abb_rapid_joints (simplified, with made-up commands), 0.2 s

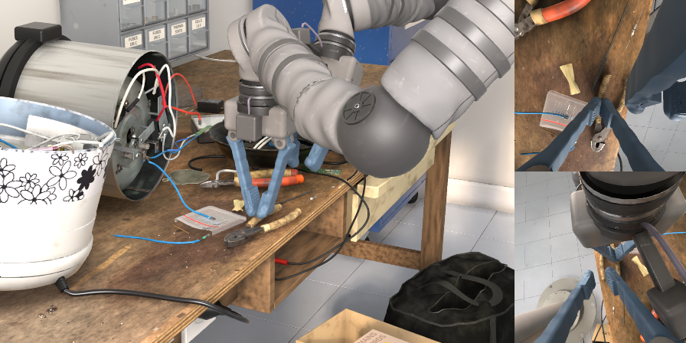R joints 50 29 -77 113 75 -73 21, 424 58 89, 12 54 -84, 98 -22 0, 19. L joints 36 23 -54 98 87 -126 -4, 476 108 22, 1 0 -100, -98 20 -1, 0. Camera 128 1241 479, 28 -90 -32, -95 -30 0
T_ROB_R: MoveAbsJ [49.7,29.5,-77.1,112.9,74.9,-72.9,20.8], v10, fine, tool0;
T_ROB_R: g_MoveTo 18.8;
T_ROB_L: MoveAbsJ [36.4,23.1,-53.7,98.0,86.8,-126.1,-3.7], v10, fine, tool0;
T_ROB_L: g_MoveTo 0.0;

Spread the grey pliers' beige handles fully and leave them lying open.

T_ROB_L: MoveAbsJ [37.3,23.2,-53.8,98.0,88.5,-127.0,-2.9], v30, fine, tool0;
T_ROB_L: g_MoveTo 19.0;
